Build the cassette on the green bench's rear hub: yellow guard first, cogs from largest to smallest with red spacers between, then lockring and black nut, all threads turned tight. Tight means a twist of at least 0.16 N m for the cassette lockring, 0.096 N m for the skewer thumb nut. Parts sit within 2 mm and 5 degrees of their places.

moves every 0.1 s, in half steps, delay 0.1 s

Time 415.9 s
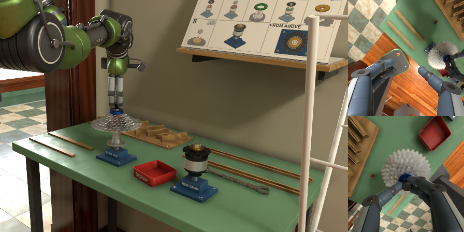C517 R460566498499600499500499400011t500485645i512511646m488514646e437514398 L413537497500600501600500505050t500534645i512467647m488467646e350522435

hold
hold
hold
R498496500500504498500t500505498i500496498m500495498
R498496500500498498500t500499500i500499500m500499500
R496498499498460500500t500498500i500501500m500501500
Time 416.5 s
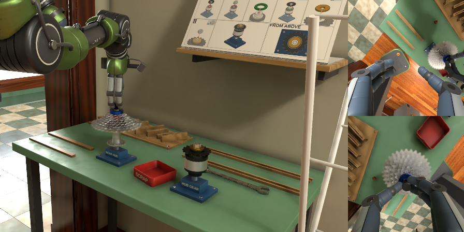C517 R460566498500600500495500400011t500485645i512512646m488515646e436515397 L413537497500600501600500505050t500534645i512467647m488467646e351522435

R496498499498412500500t500497500i500503500m500502500
R496498499500376500500t500497500i500503500m500504500
R496498499502362500500
R498496500502358500500i500502500
R498496500501358502500t500501500
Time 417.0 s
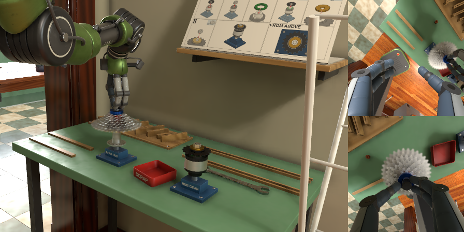C517 R460566498501600499562499422020t500481645i512516647m488518647e440512401 L413537498500600501600500505050t500534645i512467647m488467646e350522435

R499496498501358502500
R499496498500360502500t500503501i500495500m500496500
R497496495500360502500t500503501m500495500
R497496495500368502500t500504501i500495500m500495500
R497496495500408502500t500500499i500494500m500495500
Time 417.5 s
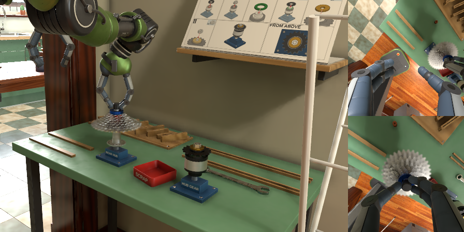C517 R460566498501600500599499516014t500483646i512513647m488516647e447500417 L413537498500600501600500505050t500534645i512467647m488467646e350522435

R497496495500464502500t500503499i500498499m500498499
R499498496500532500500t500508497i500495498m500495498
R499498498500586500500t500513495i500491496m500491496
R499498498500620500500
R499498498500634500500m500490496
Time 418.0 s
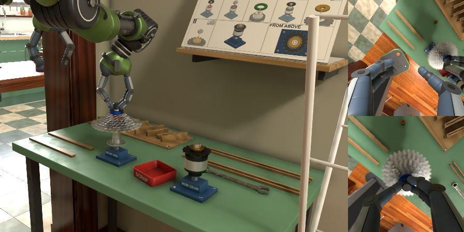C517 R459566498501600500597499523011t500485645i512511647m488515647e447497420 L413537498500600501600500505050t500534645i512467647m488467646e350522435

R500496498502640500500t500512495i500491496
R500496498502642500500
R500496498502644500500m500490496
R500496498504642501500
R499496498504640501500
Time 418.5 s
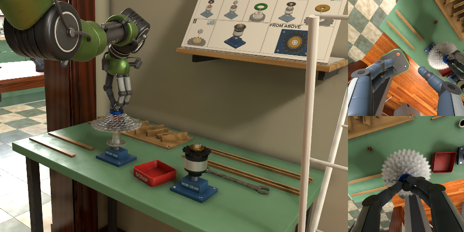C517 R460566498501600498562498422010t500485645i512510646m488514646e442510405 L413537498500600501600500505050t500534645i512467647m488467646e350522435

R499496498504628499500t500509497i500494497m500492497
R498496500504592499500t500503499i500498499m500497499
R498496500504546499500t500499500i500501500m500501500
R496496499502476499500t500498500i500502500m500502500
R496498499500418500500t500497500i500503500m500503500
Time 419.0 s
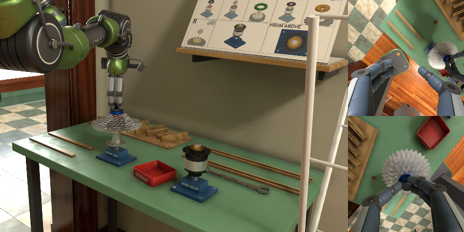C517 R460566498500600500498500400013t500484645i512512647m488516647e436515397 L413537497500600501600500505050t500534645i512467647m488467646e350522435

R496498499500378500500t500496500i500503500m500504500
R496498499502364500500i500503500m500503500
R496496499502358500500t500499500m500501500
R499496498502358500500
R499496498501358502500i500502500
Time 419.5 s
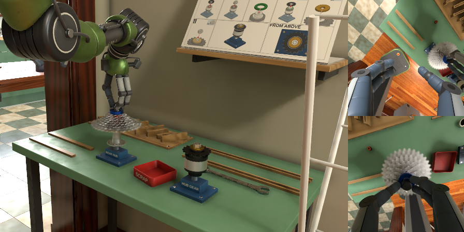C517 R459566498501600499577498437021t500480645i512517647m488519647e442510404 L413537498500600501600500505050t500534645i512467647m488467646e350522435

R499496498500358502500t500504500i500495500m500496500
R499496496500358502500m500495500
R497496495500368502500t500504500i500494500m500495500
R497496495500410502500t500499500i500494500m500495500
R497496495498464501500t500502499i500498499m500499499
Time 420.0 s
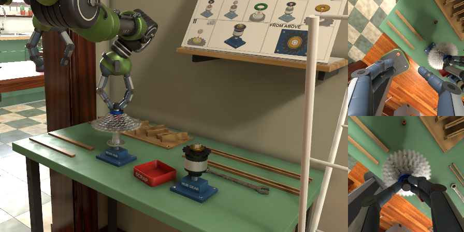C517 R460566497501600501594499533014t500483646i512513647m488515647e447497421 L413537498500600501600500505050t500534645i512467647m488467646e350522435

R499498498500532500500t500507497i500494497m500495498
R499498498500586500500t500512495i500491495m500492496
R499498498500620500500t500512495i500490495m500490496
R499496498502634500500i500491497
R500496498502640500500
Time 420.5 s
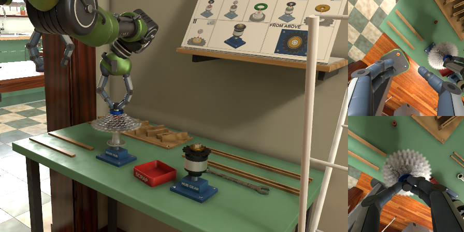C517 R460566498501600499600499494011t500485644i512511646m488514646e447500418 L413537497500600501600500505050t500534645i512467647m488467646e350522435

R500496498502642500500
R500496498502642500500i500491496
R500496498504642501500
R499496498504638499500
R498496500504628499500
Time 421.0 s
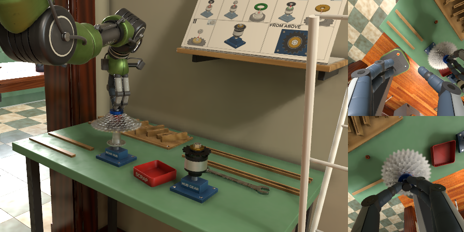C517 R460566498500600498545498410010t500485644i512511646m488514646e441512402 L413537498500600501600500505050t500534645i512467647m488467646e350522435

R498496500504590499500
hold
hold
hold
hold
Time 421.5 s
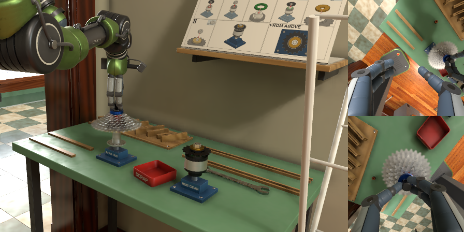C517 R460566498500600500496500400010t500485644i512511646m488514646e436515397 L413537497500600501600500505050t500534645i512467647m488467646e351522435

hold
R498496500500504498500t500505498i500496498m500495498
R498496500500498498500t500499500i500499500m500499500
R496496499500460500500t500498500i500501500m500501500
R496498499500412500500t500497500i500502500m500502500
R496498499500376500500t500497500i500503500m500503500
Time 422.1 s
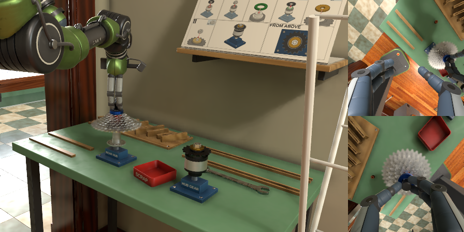C517 R460566498500600499508499400014t500483644i512513647m488515646e436515397 L413537497500600501600500505050t500534645i512467647m488467646e350522435

R498498500500362500500t500498500i500502499m500503500
R498496500502358500500
R498496500501358502500t500502500
R497496497501358502500t500501500i500503500m500501500
R499496498500360502500t500502501i500497500m500496500
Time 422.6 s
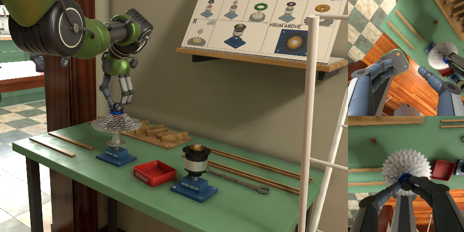C517 R459566498501600500589499455019t500481644i512516646m488518646e443508407 L413537498500600501600500505050t500534645i512467647m488467646e350522435

R497496495500360502500t500502501
R497496495500368502500t500503501m500495500
R497496495500408502500t500504500i500496500m500495500
R497496495500464502500t500499500i500496500m500501500
R499498498500532500500t500505498i500497499m500496498
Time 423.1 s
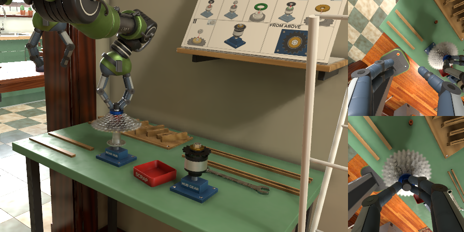C517 R459566497500600500591500541013t500484646i512513647m488515647e448494423 L413537498500600501600500505050t500534645i512467647m488467646e350522435

R499498498500586500500t500513494i500492496m500489495
R499498498500620500500t500516493i500490495m500487495
R499498498500634500500t500514494
R500496498502640500500t500515494i500490496m500486495
R500496498502642500500t500516493i500489495m500484494
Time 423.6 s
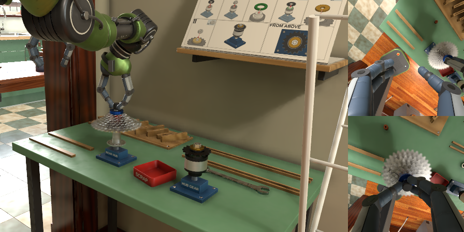C517 R459566498501600499596499474010t500486644i512511646m488514646e446503414 L413537498500600501600500505050t500534645i512467647m488467646e350522435

R500496498502642500500t500518492i500487495m500483493
R500496498502642500500
R500496498504638499500
R500496498504628499500
R498496500504588499500
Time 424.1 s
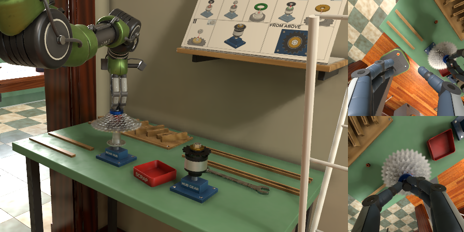C517 R460566498500600498526498403009t500486644i512511646m488514646e439513400 L413537498500600501600500505050t500534645i512467647m488467646e350522435

R498496500504546499500
hold
hold
hold
hold
R498496500500504498500t500509496i500494497m500491496
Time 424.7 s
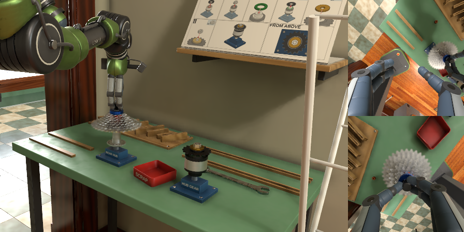C517 R460566498500600500497500400009t500486644i512510646m488514646e436515397 L413537497500600501600500505050t500534645i512467647m488467646e351522435

R498496500500500498500t500499500i500499500m500499500
R496496499500468500500t500498500i500501500m500501500
R496496499500428500500t500497500i500502500m500502500
R496498499500398500500t500497500i500503500m500503500
R496498499500386500500
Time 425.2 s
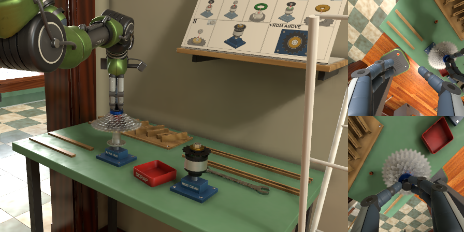C517 R460566498500600500520499402015t500483645i512514646m488516647e437514398 L413537497500600501600500505050t500534645i512467647m488467646e350522435

R496498499500384500500i500502499m500502500
R497498497502384500500t500502501i500501500m500495500
R499496498502384500500t500503501
R499496498501390502500t500504501i500501501m500495500
R499496498500424502500t500505500m500500499
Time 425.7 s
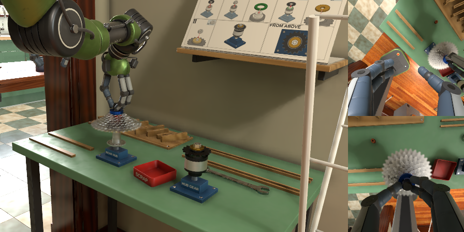C517 R459566498501600500588499452016t500483646i512517646m488515647e443508407 L413537498500600501600500505050t500534645i512467647m488467646e350522435

R499496498500468502500t500503500
R500498500500526500500t500507497i500494498m500493498
R502498500500572498500t500514493i500487495m500485495
R504498499500600498500t500516491i500485494m500483493
R502496499500612500500t500514493i500490496m500484494
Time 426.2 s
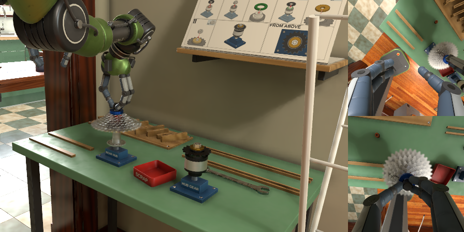C517 R459566498500600500587499451010t500487645i512514646m488515647e445507409 L413537498500600501600500505050t500534645i512467647m488467646e350522435

R502496499502616500500i500492497m500485494
R502496499502616500500t500516493i500492497m500484494
R500496498502616499500t500518491i500491496m500482492
R500496498502608499500t500519491i500490496m500481492
R499496498502576499500
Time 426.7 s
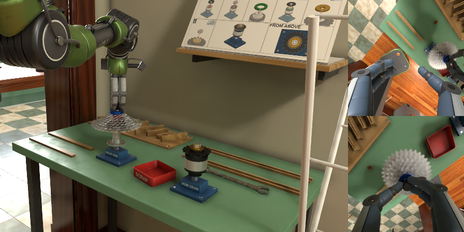C517 R460566498500600499520499402009t500487644i512511645m488515647e439513399 L413537498500600501600500505050t500534645i512467647m488467646e350522435

Ri500493497m500479491
hold
Ri500496498m500477490
hold
hold
R495496497500502500500t500509496i500498499m500488496
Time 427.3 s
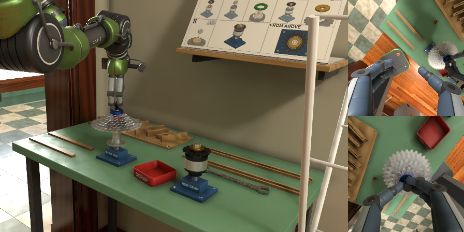C517 R461566498500600500495500400009t500487644i512509645m488517647e436515397 L413537498500600501600500505050t500534645i512467647m488467646e350522435

R495496497500498500500t500499500i500500499m500499500
R493498496500466500500t500498500i500502500m500501500
R493498496500428500500t500497500i500503500m500502500
R493498496500398500500t500497500i500504500m500503500
R493498496500386500500t500498501i500499502m500493499
R495498497500382500500t500498501i500503502
